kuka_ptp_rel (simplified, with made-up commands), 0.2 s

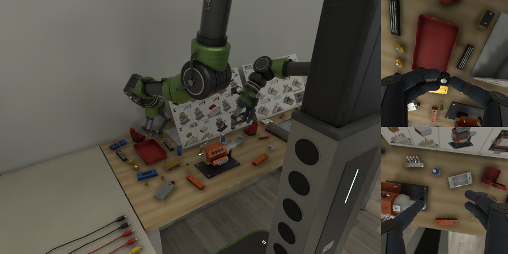R joints -22 -21 102 44 -71 82, 307 -49 913, 16 9 -98, 26 -96 -5, 73, tips 0 -46 145, 12 44 147, -12 44 147. L joints 17 2 76 40 -83 80, 455 264 882, 0 0 -100, 24 -97 0, 14, tips 0 17 129, 12 -15 130, -12 -14 131. Torso joints 844. Base. Camera -403 566 1421, 77 -41 -50, -48 -87 -3

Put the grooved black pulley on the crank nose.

R: PTP_REL {A1 0.10, A2 -0.70, A3 0.64, A4 0.11, A5 0.16, A6 -0.31}
R: GRIP(73.6)
L: PTP_REL {A1 -0.11, A2 -0.83, A3 1.36, A4 -0.05, A5 -0.14, A6 0.27}
L: GRIP(0.0)
SET_base({forward 44.2, left 26.2, turn_left -1.59})
